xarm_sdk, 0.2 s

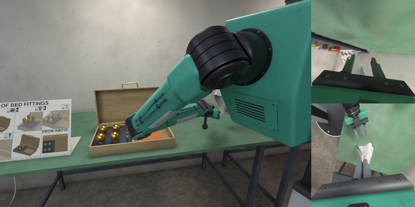R 499 -238 369, 1 -1 -100, 96 29 1, 3. L 488 -174 114, 39 -78 -49, 90 44 1, 46. Base. Camera -212 520 494, 88 -37 -30, -39 -92 -2
right.set_servo_cartesian([499.2, -237.8, 368.7, 179.7, 0.6, 106.6])
right.set_gripper_position(23)
left.set_servo_cartesian([487.8, -173.9, 113.8, 178.4, 60.6, 114.6])
left.set_gripper_position(359)
base.move(0.0, 0.0, 0.0)

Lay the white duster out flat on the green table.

right.set_servo_cartesian([499.2, -237.4, 377.7, 179.7, 0.6, 106.6])
right.set_gripper_position(33)
left.set_servo_cartesian([484.7, -192.9, 114.9, 179.1, 65.6, 119.7])
base.move(-0.2, 0.3, 0.0)
